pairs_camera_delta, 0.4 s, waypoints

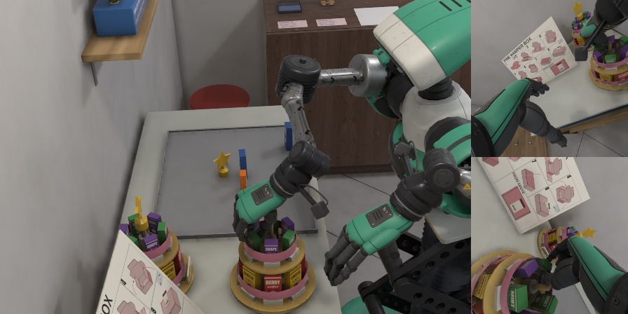R 35 164 1258, -7 65 75, -94 21 -27, 9, tips 17 29 124, 16 63 125, 6 44 74, -10 40 66, -21 39 60. L 221 185 1028, 6 82 57, 99 -13 8, 96, tips 15 12 123, 21 -106 124, 4 -106 125, -13 -107 122, -28 -104 102. Base. Camera 1009, -6 -82 -57

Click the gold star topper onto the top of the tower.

R: position x=-2 y=-19 z=-13 grip=+1 thumb thumb_x=-2 thumb_y=+0 thumb_z=+0 index index_x=+0 index_y=+0 index_z=+0 middle middle_x=+0 middle_y=+0 middle_z=-1 little little_x=+0 little_y=+0 little_z=+0 | L: position x=+0 y=+0 z=+0 | base forward=+0 left=+0 turn_left=+0.0
